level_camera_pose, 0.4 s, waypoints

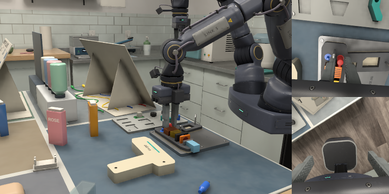R 141 94 1220, 0 100 0, -5 0 100, 110. L 80 302 817, 0 100 0, 87 0 49, 18. Base. Camera 1195, 0 26 97, 100 -2 0
R535523555500600500495500600110 L520575454500600500587500549018 B500500500

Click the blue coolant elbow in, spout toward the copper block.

L523563463500600500587500550027
